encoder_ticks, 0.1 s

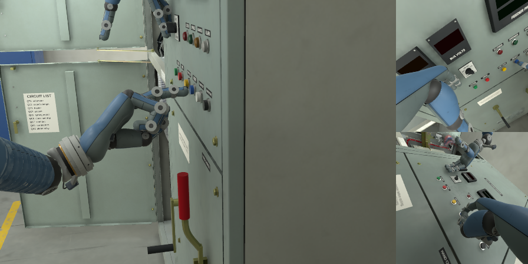R joints 85 42 60 117 -49 80 -88, 766 -140 1195, 98 -8 -20, 21 50 84, 0, tips 56 123 151, 50 176 193, 9 64 104, -18 60 95. L joints 152 36 40 102 -74 -53 52, 704 262 1387, 0 0 -100, -100 0 0, 154, tips 27 17 196, 37 -167 198, 7 -168 200, -22 -169 194. Torso joints 404. Camera 636 -1091 1489, 17 94 -30, 98 -19 -3
3018,2523,2729,3380,1486,2962,1046,0,56,123,151,50,176,193,9,64,104,-18,60,95,3782,2454,2500,3210,1206,1442,2639,154,27,17,196,37,-167,198,7,-168,200,-22,-169,194,404

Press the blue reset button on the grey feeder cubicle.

3016,2521,2741,3360,1491,2942,1053,0,56,123,151,50,176,193,9,64,103,-18,60,95,3782,2455,2502,3208,1209,1440,2636,154,27,17,196,37,-167,198,7,-168,200,-22,-169,194,403
